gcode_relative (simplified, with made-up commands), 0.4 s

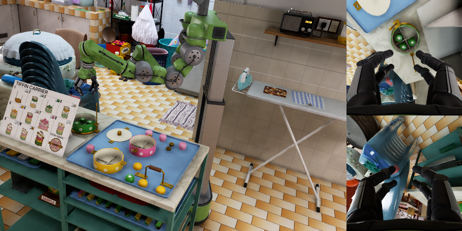R 517 -267 953, 52 -9 -85, -39 86 -32, 35, tips 18 -26 147, 18 25 146, -18 25 146, -18 -26 146. L 639 282 1059, 9 -10 -99, 79 62 1, 48, tips 19 32 146, 18 -32 147, -18 -32 146, -18 32 146. Base. Camera 255 1835 1761, -6 -89 -46, -99 1 11

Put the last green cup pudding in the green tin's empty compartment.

T1 G91 G1 X-0.3 Y0.3 Z0.3 A0.0 B0.0 C0.0 S35.6
T2 G91 G1 X-56.7 Y88.9 Z16.2 A-0.1 B0.2 C21.7 S47.7
